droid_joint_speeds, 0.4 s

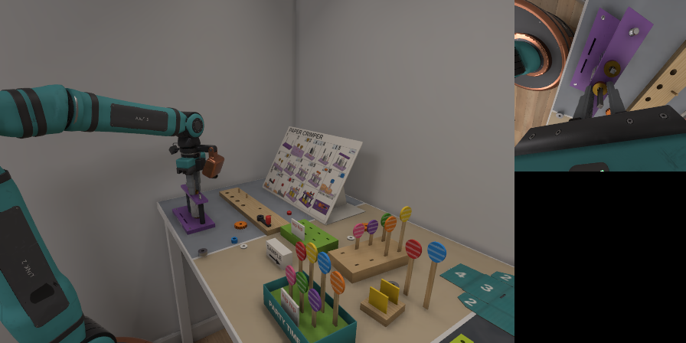R joints -9 -13 117 0 76 79, 509 71 919, 0 0 -100, 94 35 0, 25. Base. Camera -48 -721 1281, 71 63 -31, 66 -75 -4

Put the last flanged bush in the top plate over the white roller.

[0.00, 0.00, 0.00, 0.00, 0.00, 0.00, 0.64, 0.000, 0.000, 0.000]
